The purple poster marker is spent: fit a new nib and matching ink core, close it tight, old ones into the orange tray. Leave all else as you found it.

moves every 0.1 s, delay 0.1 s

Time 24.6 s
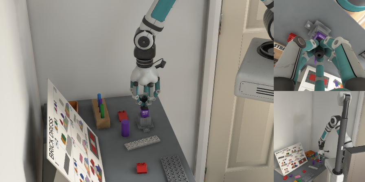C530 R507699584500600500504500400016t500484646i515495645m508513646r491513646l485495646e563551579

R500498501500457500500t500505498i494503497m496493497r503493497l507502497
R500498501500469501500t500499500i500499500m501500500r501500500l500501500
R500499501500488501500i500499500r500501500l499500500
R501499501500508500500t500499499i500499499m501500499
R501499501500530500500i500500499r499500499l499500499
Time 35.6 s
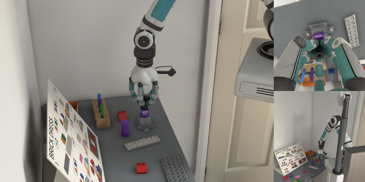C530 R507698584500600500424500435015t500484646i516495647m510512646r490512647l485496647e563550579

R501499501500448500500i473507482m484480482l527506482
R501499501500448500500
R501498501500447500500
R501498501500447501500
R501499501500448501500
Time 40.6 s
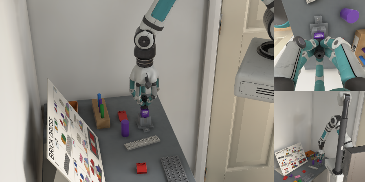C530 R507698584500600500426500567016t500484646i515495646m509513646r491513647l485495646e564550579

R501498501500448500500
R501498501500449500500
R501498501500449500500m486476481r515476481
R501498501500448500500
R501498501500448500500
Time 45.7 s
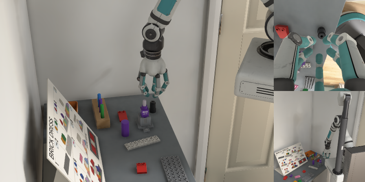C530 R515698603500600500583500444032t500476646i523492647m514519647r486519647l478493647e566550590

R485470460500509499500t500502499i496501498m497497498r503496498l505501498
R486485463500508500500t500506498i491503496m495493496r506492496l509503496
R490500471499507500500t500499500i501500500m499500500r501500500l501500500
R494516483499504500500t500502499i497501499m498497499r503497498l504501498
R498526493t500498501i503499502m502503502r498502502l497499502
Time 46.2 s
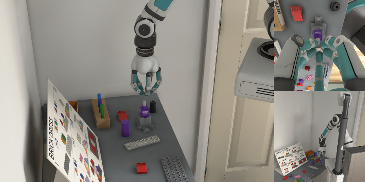C530 R508689585500600500574500433020t500481645i518494645m510514645r490513645l485495645e570545579

R501526499t500503501i499500501m500499501r501498501l502500501
R502519501i499500502m499499502
R501509501t500504501i497501501m498497501r502497501l503501501
R501502500t500505500i496501500m498496500r503496500l504502500
Rt500505500i495502500m497495500r503496500l504502500
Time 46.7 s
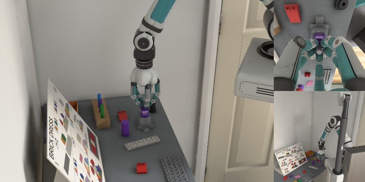C530 R507700584500600500574500433016t500483647i517494647m509513647r491512647l486495647e562551579

Rt500505500i495502500m497496500r503496500l505502500
Ri495502500m497496500l505502500
Rt500502498i497501498m498497498r502497498l503501498
Rt500506496i492502495m494492494r506492494l509503494
Rt500510494i487504491m491488490r509487490l514504490
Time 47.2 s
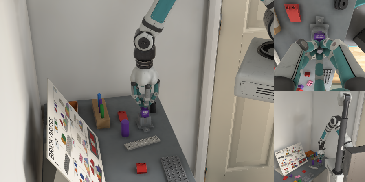C530 R507700584500600500574500433010t500487647i513496647m508510648r493510648l489496648e562551579

Rt500511494i485505491m490487490r510486490l515505490
Ri486505491m491488491r509487490
R501498501
R501492501r509488491
R501483501l514506491
R501470500
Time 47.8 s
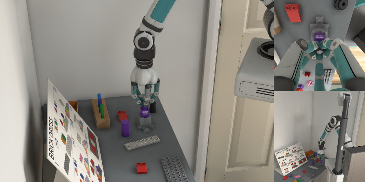C530 R507699584500600500574500433006t500488646i512496646m507509646r494508646l490496646e563551579

R501460500
R498455501500501501500
R492458502500503503500
R478473504500506507500
R464489506500509511500
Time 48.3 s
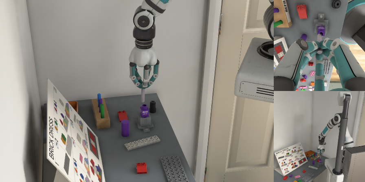C530 R505679584498600500573502432006t500488646i512496646m507509646r494508646l490496646e576541578

R454500508500511513500
R451506508500512515500
R450508509499512516500
R450508508499512517500
R449509508498512517500
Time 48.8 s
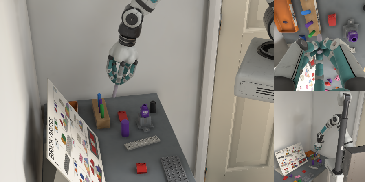C530 R480678588474597502555517418006t500488646i512496646m507509646r494508646l490496646e569546579

R449509508497512517500
R449509509496512518500
R449509508496511518500
R450509508496511518500
R451511508495510517500
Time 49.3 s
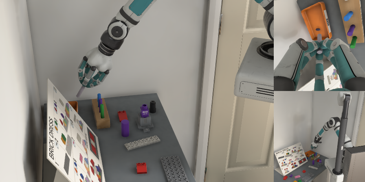C530 R448684593445583506527525407006t500488646i512496646m507509646r494508646l490496646e553561581

R459519507495508515500
R469526506496506512500
R483525503498503507500
R494518501
R500509500
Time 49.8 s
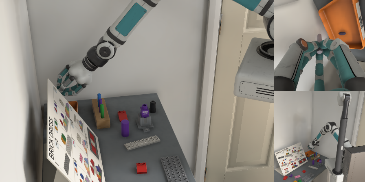C530 R430695595430571508511522403006t500488646i512496646m507509646r494508646l490496646e543576582

Rr507488491l515506490
hold
R502499501
hold
R502500501
R504504501
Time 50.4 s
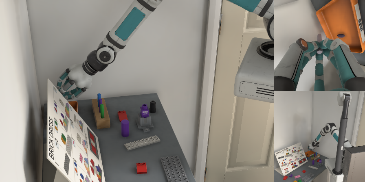C530 R430697595430571508511522403006t500488646i512496646m507509646r494508646l490496646e542576582

R506510501
R506518501
R504523500
R502521500
R501515500t500507496i490503495m493491494r506491494l511505493
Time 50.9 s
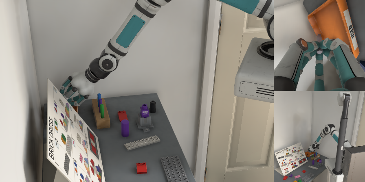C530 R432705595430571508511522403006t500488646i512496646m507509646r494508646l490496646e540581583

R502509501499501501500t500502499i497501498m498497498r502497498l504502498
R502504501t500499500i501500500m500501500r500501500l499500500
R501501501500500500500
R501499500t500499500m500500499r500500499
Ri500500499m500500499r500500499l500500499
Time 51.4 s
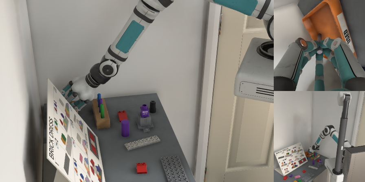C530 R432710596430571508511522403010t500486647i514495646m508511647r493510647l488496647e539585583

Rt500497499i503499499m502502499r498502499l498499499
Rt500493500i507498500m505506500r495507500l492497500
Rt500489500i511497500m507510500r492510500l488496500
Rt500488501i512496501m507510501r492511501l487496501
Rt500489500i512496500m507510500r493510500l488496500
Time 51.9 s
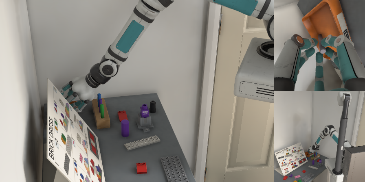C530 R432709595430571508511522403027t500478646i521493646m513517646r488517646l480493646e539584583

Ri507498501r495507501
Rm503504500l496499500
hold
hold
hold
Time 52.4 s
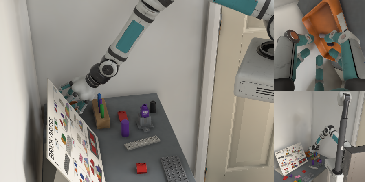C530 R432709595430571508511522403046t500469646i530490647m518525646r482525647l471490646e539584583

hold
hold
R501490501
R503479501500500499500
R510465500501498494500
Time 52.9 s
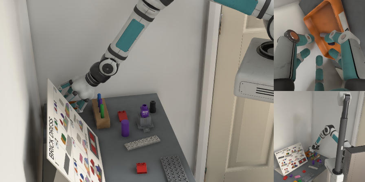C530 R432707596430571508511522403046t500469646i530491647m518525646r482525647l471490646e539583583

R519455499502496487500t500501500i498501500m499499500r501498500l501500500
R531456499502493478500t500505500i494502500m497496500r503495500l505502500
R541462498502491471500t500508500i491503500m495494500r505492500l508503500
R545466497501489468500t500511500m494492500r504495500l510503500
R545468498500489467500t500505500i494502499m497496500r504495499l505501500
